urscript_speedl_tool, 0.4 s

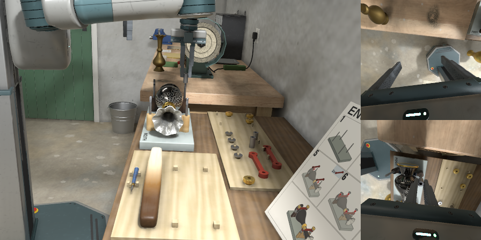R 35 255 1278, 0 100 0, 100 0 1, 17. L -240 159 1629, 0 100 0, 27 0 -96, 128. Base. Camera 1237, 2 33 94, 100 -5 0

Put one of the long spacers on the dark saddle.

speedl(in_tool([-0.001, 0.000, 0.118, 0.00, 0.00, 0.00]), a=5) # right
rq_move(226) # right
speedl(in_tool([0.000, 0.000, 0.000, 0.00, 0.00, 0.00]), a=5) # left
rq_move(0) # left
set_base([0.000, 0.000, 0.000])
